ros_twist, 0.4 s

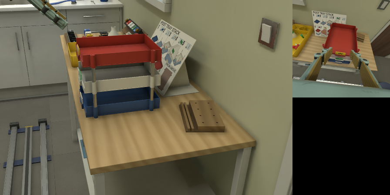R 979 -260 379, 4 -71 -70, -100 -4 -1, 81. Base. Camera -306 -256 668, 86 -24 -44, -26 -97 2

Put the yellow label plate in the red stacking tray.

twist: {linear: {x: -0.002, y: 0.036, z: 0.037}, angular: {x: 0.00, y: 0.00, z: 0.00}}
gripper: {position: 0.081}
cmd_vel: {linear: {x: 0.000, y: 0.000}, angular: {z: 0.000}}
